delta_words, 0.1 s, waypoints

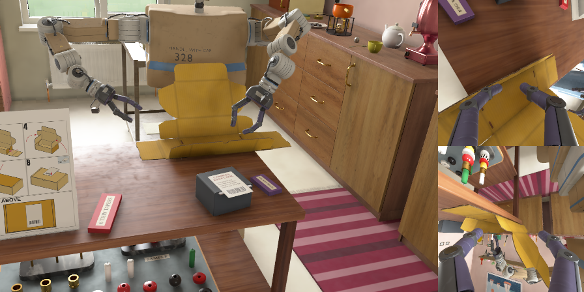R -269 628 1499, 87 48 -11, 13 0 99, 100, tips 0 -59 146, 0 58 147. L 108 586 1337, -49 85 -16, -87 -50 0, 31, tips 0 24 146, 0 -23 147. Base. Camera 1497, 3 44 90, 100 -6 0

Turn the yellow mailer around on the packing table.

R left 20 up 3 near 59 ccw 5 tipleft 4 open 1t500499500i500500500 L left 4 down 1 near 12 tipnear 10 cw 21 tipright 6 close 1t500500500i500500500 B500500500
